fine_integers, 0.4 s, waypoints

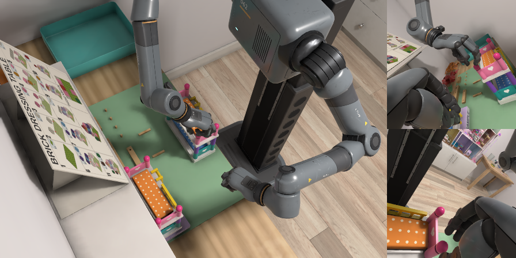R 353 94 227, 1 3 -100, -89 46 0, 28, tips 16 25 123, 25 69 125, 6 69 124, -13 40 66. L 359 311 250, 13 -32 -94, -36 87 -34, 0, tips 17 -42 124, 24 -54 124, 6 -50 124, -13 -41 61. Base. Camera 763 646 1415, -29 -41 -86, -87 49 6
35251,9438,22722,-16279,26634,275,2752,1628,2465,12330,2547,6856,12493,560,6878,12449,-1313,4039,6630,35907,31097,25014,-5993,29723,-5267,0,1686,-4246,12350,2410,-5388,12442,560,-5019,12411,-1332,-4123,6100,0,0,0

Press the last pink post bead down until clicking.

35255,9372,22675,-16357,26762,-54,2755,1641,2400,12328,2519,6852,12494,560,6892,12451,-1317,4042,6637,35913,31057,25027,-5993,29722,-5272,0,1699,-4459,12189,2407,-5162,12364,560,-4923,12360,-1338,-4159,6070,8,0,0
